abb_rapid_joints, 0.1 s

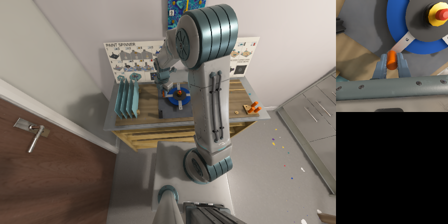R joints -28 26 -2 112 1 42 65, 478 203 84, 1 -1 -100, -63 -78 0, 19. Torso joints 515. Base. Camera -10 153 661, 51 3 -86, 5 -100 0
MoveAbsJ [-28.2,26.0,-2.4,111.7,0.6,42.0,64.6], vmax, fine, tool0;
g_MoveTo 19.0;
Set_torso [515.1];
Set_base [0.0,0.0,0.0];

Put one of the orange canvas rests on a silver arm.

MoveAbsJ [-28.5,25.5,-2.4,112.1,-0.2,42.1,64.0], vmax, fine, tool0;
g_MoveTo 9.7;
